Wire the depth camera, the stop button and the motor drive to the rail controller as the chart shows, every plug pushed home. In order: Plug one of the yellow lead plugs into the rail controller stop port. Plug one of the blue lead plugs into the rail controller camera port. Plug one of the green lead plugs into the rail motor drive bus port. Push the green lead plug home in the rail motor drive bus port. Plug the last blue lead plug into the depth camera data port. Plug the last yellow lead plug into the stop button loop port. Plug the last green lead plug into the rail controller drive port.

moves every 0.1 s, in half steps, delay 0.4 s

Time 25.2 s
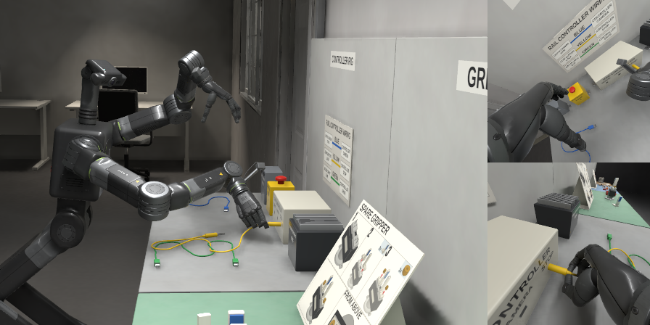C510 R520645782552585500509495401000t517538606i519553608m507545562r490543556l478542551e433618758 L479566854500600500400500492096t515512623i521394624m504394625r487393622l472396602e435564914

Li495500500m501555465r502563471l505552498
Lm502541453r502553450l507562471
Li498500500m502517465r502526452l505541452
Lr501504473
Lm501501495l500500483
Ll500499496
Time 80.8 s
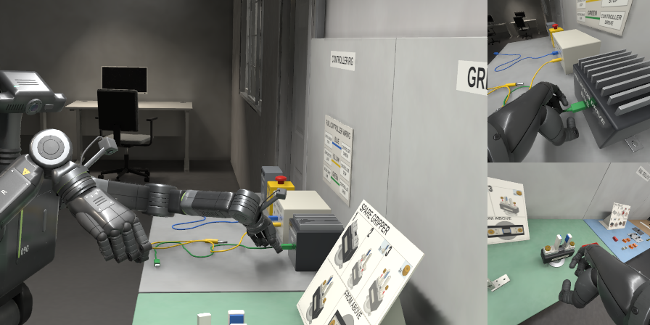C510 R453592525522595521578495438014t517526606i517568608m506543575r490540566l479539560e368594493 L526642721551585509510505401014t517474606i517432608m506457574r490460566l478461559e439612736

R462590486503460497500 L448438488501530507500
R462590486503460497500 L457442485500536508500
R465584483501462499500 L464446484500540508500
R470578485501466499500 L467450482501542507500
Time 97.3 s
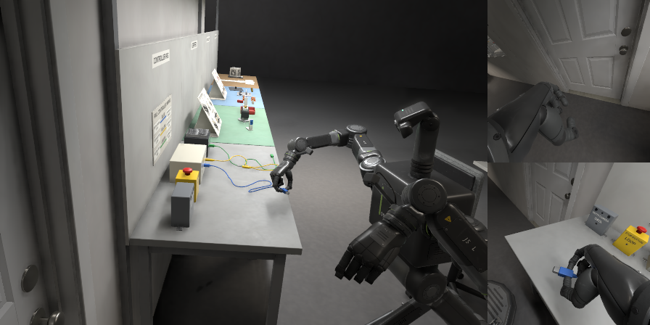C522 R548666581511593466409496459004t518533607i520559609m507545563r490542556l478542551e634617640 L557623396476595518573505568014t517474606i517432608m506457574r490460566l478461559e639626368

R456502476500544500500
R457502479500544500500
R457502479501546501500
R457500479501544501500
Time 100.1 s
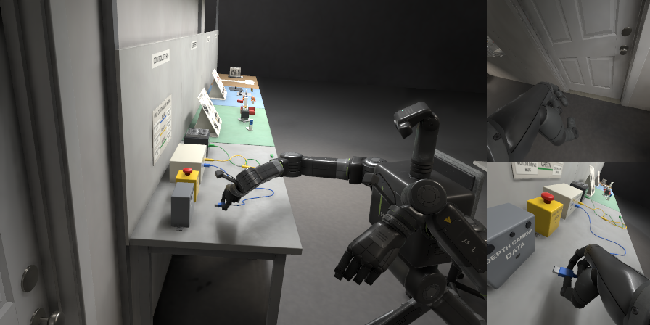C522 R486676554466594504497495600004t518533607i520559609m507545563r490542556l478542551e554638584 L557623396476595518573505568014t517474606i517432608m506457574r490460566l478461559e639626368

hold
hold
hold
hold
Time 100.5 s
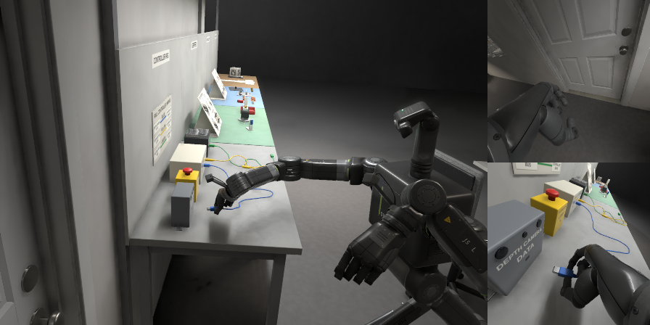C522 R481679554467594504499495600004t518533607i520559609m507545563r490542556l478542551e553639580 L557623396476595518573505568014t517474606i517432608m506457574r490460566l478461559e639626368

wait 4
R502500504
hold
R503500503
hold
hold
hold
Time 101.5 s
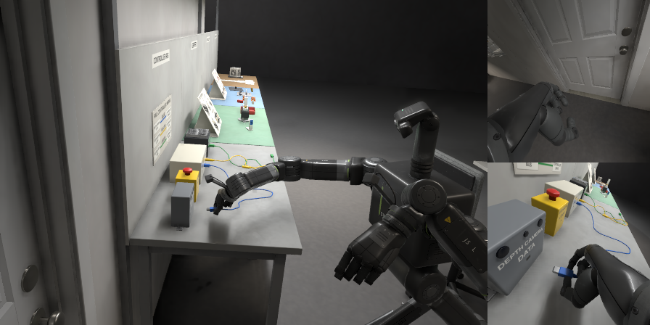C522 R480679554466594504499495600004t518533607i520559609m507545563r490543556l478542551e553639581 L557623396476595518573505568014t517474606i517432608m506457574r490460566l478461559e639626368

R496502502499502501500
R486502501
R476502500500504503500
R469500499501504501500t503514492
R466500499501506501500
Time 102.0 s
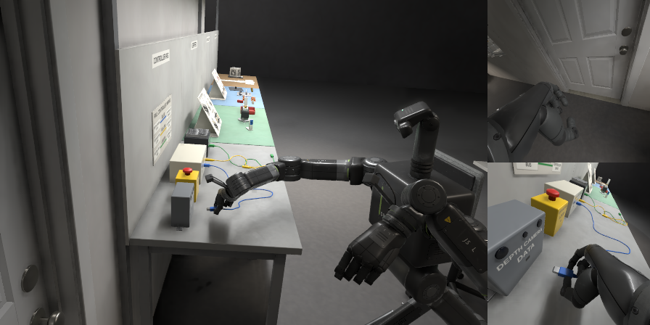C522 R480679554466594504499495600004t518533607i520559609m507545563r490543556l478542551e553639581 L557623396476595518573505568014t517474606i517432608m506457574r490460566l478461559e639626368

R466500499500506503500
R472502498
R479502500
R489500500500502500500
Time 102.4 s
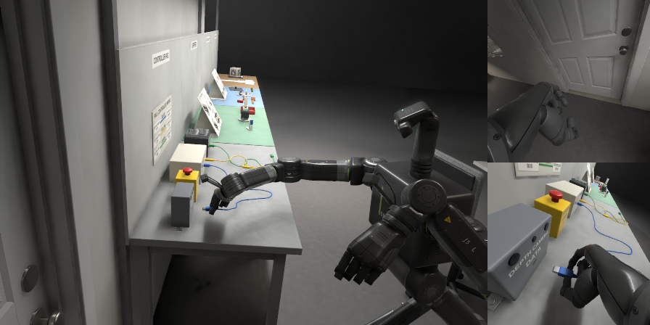C522 R475679554466594506502495600004t519533607i520559609m507545563r490543556l478542551e552639575 L557623396476595518573505568014t517474606i517432608m506457574r490460566l478461559e639626368

hold
hold
hold
R499502501
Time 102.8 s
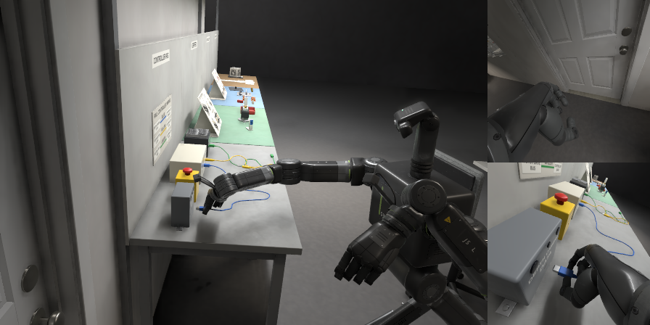C522 R470679553465593506504495600004t519533607i520559609m507545563r490543556l478542551e551638569 L557623396476595518573505568014t517474606i517432608m506457574r490460566l478461559e639626368

R494502500500498500500
R490502499500496500500
R489502500
R487502499
R489502500
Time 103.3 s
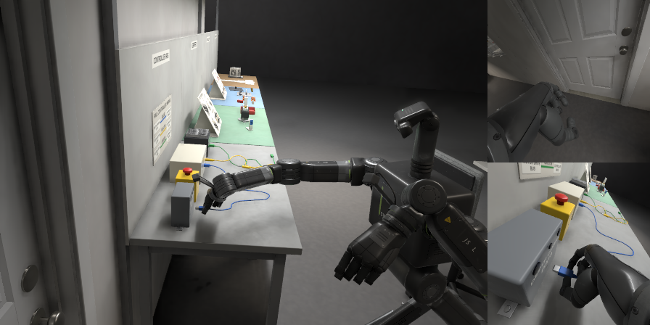C522 R469679553465594506505495600004t519533607i520559609m507545563r490543556l478542551e551638568 L557623396476595518573505568014t517474606i517432608m506457574r490460566l478461559e639626368

R490500502
R493500502
hold
hold
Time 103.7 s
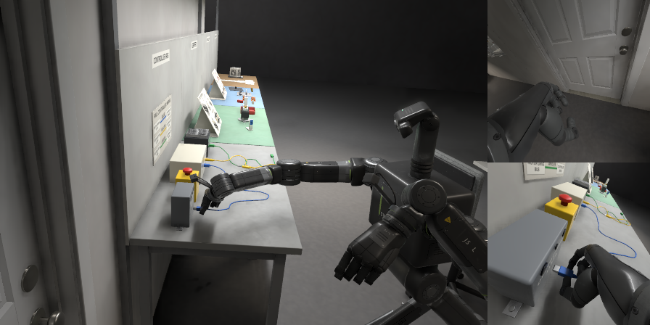C522 R467679553465594506503495600004t519533607i520559609m507545563r490543556l478542551e550637565 L557623396476595518573505568014t517474606i517432608m506457574r490460566l478461559e639626368

hold
R496502502t502517491i502482488
R493502502t502518490i502481487
R492500500
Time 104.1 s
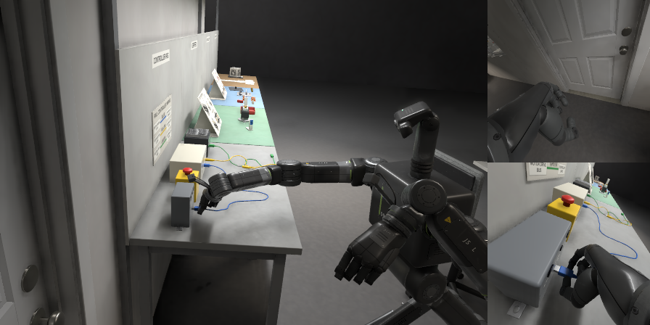C522 R466679553465594506503495600004t519533607i520559609m507545563r490543556l478542551e550637563 L557623396476595518573505568014t517474606i517432608m506457574r490460566l478461559e639626368

R490500502
hold
hold
hold
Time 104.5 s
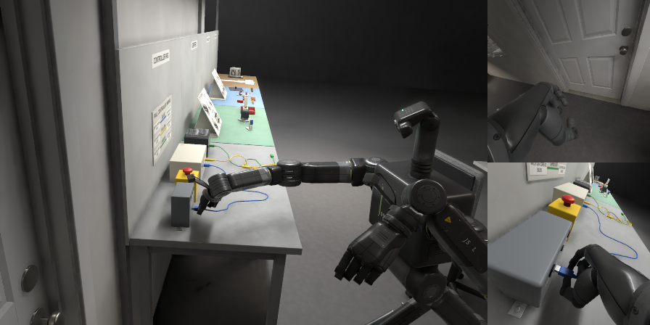C522 R465679552465594506503495600004t519533607i519559609m507545563r490543556l478542551e550637562 L557623396476595518573505568014t517474606i517432608m506457574r490460566l478461559e639626368

hold
Rt501510495i501490494
R500500503t501500500i500499500
Rt500499500i500501500
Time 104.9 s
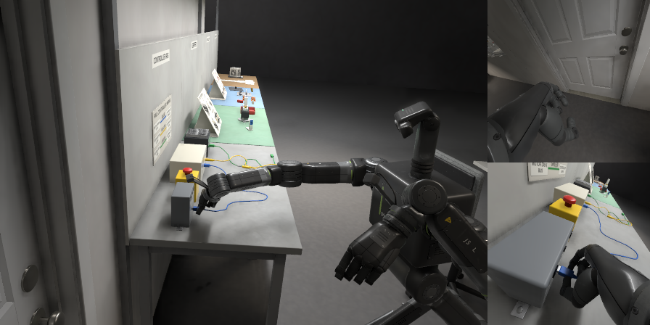C522 R464679552465594506503495600004t519533607i519559609m507545563r490543556l478542551e550637560 L557623396476595518573505568014t517474606i517432608m506457574r490460566l478461559e639626368

Rt501498500i501502500
R504502501500498506500t500497500i500502500
R510502501500496511500t500497500i500502500
R519504503499496518500t499496500i499506499m500499504r500499502l500498502e506510562
R521502503500494524500t499498500m500498507r500498506l501498503
